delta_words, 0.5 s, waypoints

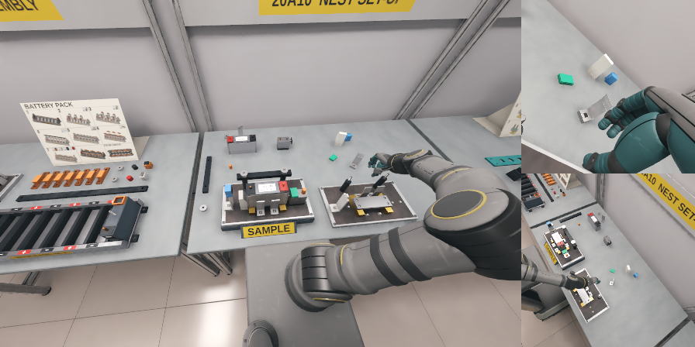R 444 540 429, 3 100 8, 15 -8 99, 30, tips 13 18 105, 18 60 106, 3 61 105. Base. Head -6 53. Camera 691, 0 80 61, 100 0 0

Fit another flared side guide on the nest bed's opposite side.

R right 39 down 46 away 151 tipnear 4 cw 31 tipleft 3 open 1t500500500i500500500m500500500
